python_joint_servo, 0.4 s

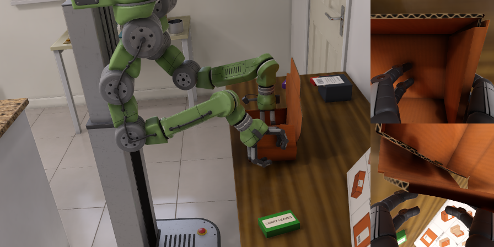R joints -9 -35 27 116 148 83 141, 445 -176 68, 62 -4 -78, 72 42 55, 49, tips 18 -32 132, 18 32 131, -18 32 131, -18 -33 131. L joints -15 -13 44 74 134 130 55, 447 96 16, 1 -3 -100, 5 100 -3, 81, tips 19 48 147, 18 -49 146, -18 -47 146, -18 47 147. Torso joints 731. Base. Camera 294 -1319 849, -10 87 -49, 99 6 -11
right.servo_j([-0.149, -0.617, 0.464, 2.023, 2.583, 1.442, 2.461])
right.gripper.move(0.049)
right.move_thumb(0.018, -0.032, 0.132)
right.move_index(0.018, 0.032, 0.131)
right.move_middle(-0.018, 0.032, 0.131)
right.move_ring(-0.018, -0.033, 0.131)
left.servo_j([-0.253, -0.235, 0.761, 1.292, 2.345, 2.271, 0.959])
left.gripper.move(0.081)
left.move_thumb(0.019, 0.048, 0.147)
left.move_index(0.018, -0.049, 0.146)
left.move_middle(-0.018, -0.047, 0.146)
left.move_ring(-0.018, 0.047, 0.147)
torso.move(0.731)
base.move(0.000, 0.000, 0.000)

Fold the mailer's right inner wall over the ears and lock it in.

right.servo_j([-0.378, -0.646, 0.402, 2.060, 2.383, 1.245, 2.669])
right.move_thumb(0.018, -0.033, 0.132)
right.move_index(0.018, 0.032, 0.132)
right.move_middle(-0.018, 0.033, 0.131)
left.servo_j([-0.286, -0.215, 0.719, 1.268, 2.325, 2.225, 1.024])
left.gripper.move(0.099)
left.move_index(0.018, -0.066, 0.147)
left.move_middle(-0.018, -0.052, 0.147)
left.move_ring(-0.018, 0.048, 0.147)
torso.move(0.729)
